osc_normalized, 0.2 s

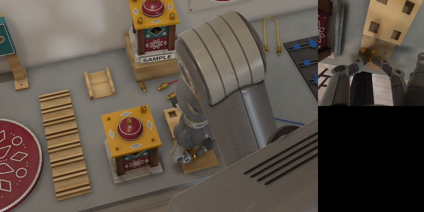R 389 -53 853, 0 -5 -100, 1 -100 5, 12, tips 0 -21 176, 30 124 157, 0 14 177, -30 124 157. Base. Camera -81 334 1931, 50 -29 -82, -49 -87 1

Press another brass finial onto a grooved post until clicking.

[0.000, 0.000, 0.000, 0.000, 0.000, 0.000, 1.00, 0.000, 0.086, -0.044, 0.000, -0.031, 0.025, 0.000, -0.136, -0.073, 0.000, -0.031, 0.025, 0.000, 0.000, 0.000]
